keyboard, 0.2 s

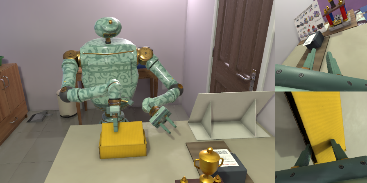R -124 597 1001, 2 95 -31, 5 -31 -95, 53. L 157 584 966, 50 24 -83, -69 69 -22, 30. Base. Camera 1490, -1 37 93, 100 2 0

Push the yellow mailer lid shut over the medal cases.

R> f6 w4 i3 z13 L> d17 f3 s20 i4 e1 l7
